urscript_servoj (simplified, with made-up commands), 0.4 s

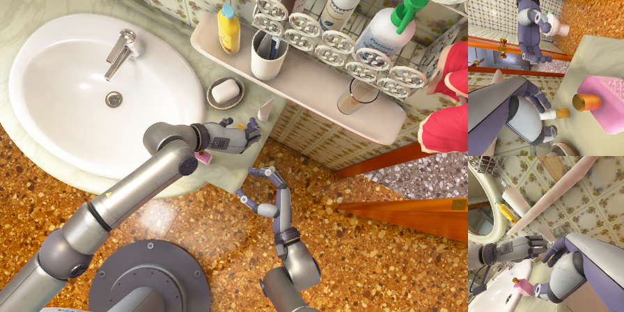R joints 36 44 122 -69 -63 77, 551 -303 77, 32 92 -24, 95 -32 0, 45, tips 16 21 137, 25 82 138, 6 82 138, -15 83 134. L joints -34 85 27 17 33 -99, 692 -250 56, 65 -14 -75, 21 98 0, 36, tips 16 -25 137, 25 -77 138, 6 -77 138, -14 -78 134. Camera 483 -284 1039, 13 3 -99, 21 -98 0
right: servoj([0.6196, 0.7675, 2.1320, -1.2100, -1.0990, 1.3478])
right: rq_move(147)
right: set_thumb([0.016, 0.021, 0.137])
right: set_index([0.025, 0.082, 0.138])
right: set_middle([0.006, 0.082, 0.138])
right: set_ring([-0.015, 0.083, 0.134])
left: servoj([-0.5863, 1.4899, 0.4684, 0.2971, 0.5785, -1.7328])
left: rq_move(169)
left: set_thumb([0.016, -0.025, 0.137])
left: set_index([0.025, -0.077, 0.138])
left: set_middle([0.006, -0.077, 0.138])
left: set_ring([-0.014, -0.078, 0.134])

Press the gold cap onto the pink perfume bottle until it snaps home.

right: set_thumb([0.017, 0.021, 0.137])
right: set_middle([0.005, 0.082, 0.138])
left: servoj([-0.5803, 1.5176, 0.4545, 0.3094, 0.5666, -1.7500])
left: rq_move(170)
left: set_middle([0.005, -0.077, 0.138])
left: set_ring([-0.015, -0.078, 0.134])
